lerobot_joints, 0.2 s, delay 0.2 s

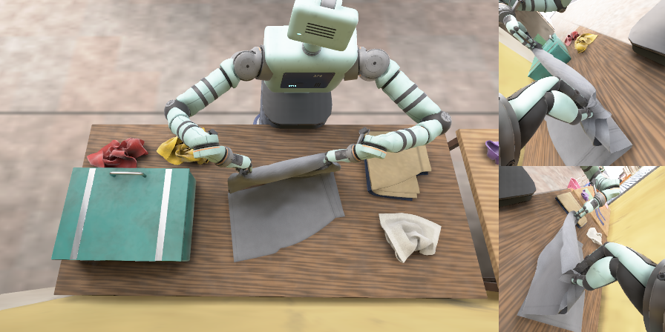R joints 62 69 -16 103 144 -109 -3, 484 -240 257, 9 1 -100, 9 100 1, 0, tips 12 29 104, 18 42 105, 4 42 105. L joints 72 63 -47 121 124 -80 10, 412 89 162, -9 0 -100, -9 100 1, 0, tips 13 -28 104, 18 -40 105, 3 -39 106. Torso joints 181. Base. Camera 777 -206 1135, -33 -1 -94, -1 100 -1
{"right_j1.pos": 61.7, "right_j2.pos": 69.2, "right_j3.pos": -16.2, "right_j4.pos": 103.5, "right_j5.pos": 144.4, "right_j6.pos": -109.4, "right_j7.pos": -2.9, "right_grip.pos": 0, "right_thumb_x.pos": 12.0, "right_thumb_y.pos": 29.0, "right_thumb_z.pos": 104.5, "right_index_x.pos": 18.3, "right_index_y.pos": 41.8, "right_index_z.pos": 105.4, "right_middle_x.pos": 3.5, "right_middle_y.pos": 41.5, "right_middle_z.pos": 104.9, "left_j1.pos": 71.7, "left_j2.pos": 62.5, "left_j3.pos": -46.9, "left_j4.pos": 120.9, "left_j5.pos": 123.5, "left_j6.pos": -79.9, "left_j7.pos": 9.5, "left_grip.pos": 0, "left_thumb_x.pos": 13.3, "left_thumb_y.pos": -28.1, "left_thumb_z.pos": 104.5, "left_index_x.pos": 18.3, "left_index_y.pos": -40.4, "left_index_z.pos": 105.0, "left_middle_x.pos": 3.1, "left_middle_y.pos": -38.7, "left_middle_z.pos": 105.6, "t1.pos": 180.9, "forward.pos": 0.0, "left.pos": 0.0, "turn_left.pos": 0.0}

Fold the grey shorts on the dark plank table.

{"right_j1.pos": 61.7, "right_j2.pos": 69.3, "right_j3.pos": -16.1, "right_j4.pos": 103.5, "right_j5.pos": 144.4, "right_j6.pos": -109.4, "right_j7.pos": -2.9, "right_grip.pos": 0, "right_thumb_x.pos": 17.1, "right_thumb_y.pos": 63.6, "right_thumb_z.pos": 85.4, "right_index_x.pos": 14.3, "right_index_y.pos": 18.2, "right_index_z.pos": 91.4, "right_middle_x.pos": 4.4, "right_middle_y.pos": 30.8, "right_middle_z.pos": 98.4, "left_j1.pos": 71.7, "left_j2.pos": 62.6, "left_j3.pos": -46.9, "left_j4.pos": 121.0, "left_j5.pos": 123.5, "left_j6.pos": -79.9, "left_j7.pos": 9.5, "left_grip.pos": 0, "left_thumb_x.pos": 17.5, "left_thumb_y.pos": -62.1, "left_thumb_z.pos": 86.1, "left_index_x.pos": 13.7, "left_index_y.pos": -16.3, "left_index_z.pos": 90.9, "left_middle_x.pos": 4.9, "left_middle_y.pos": -27.4, "left_middle_z.pos": 98.1, "t1.pos": 180.9, "forward.pos": 0.0, "left.pos": 0.0, "turn_left.pos": 0.0}
